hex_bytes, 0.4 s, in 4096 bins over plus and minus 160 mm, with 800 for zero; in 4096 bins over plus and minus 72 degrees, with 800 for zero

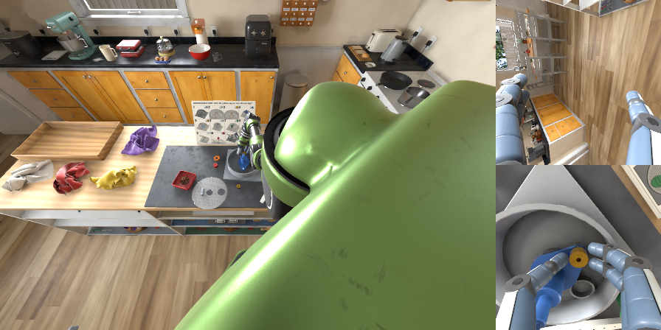R -24 850 672, 0 100 1, 67 -1 74, 26, tips 0 -22 145, 12 21 147, -12 21 146. L -545 656 -180, -82 57 9, 57 82 -6, 126, tips 0 75 145, 12 -74 147, -12 -74 147. Base. Head -54 56. Camera 922, 0 83 56, 100 0 0

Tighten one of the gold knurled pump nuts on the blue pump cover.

7FB7FC7FF7FE8017F9C8980080080080080080080080D800800800800800800800000800800800800800800800800800800800800800800
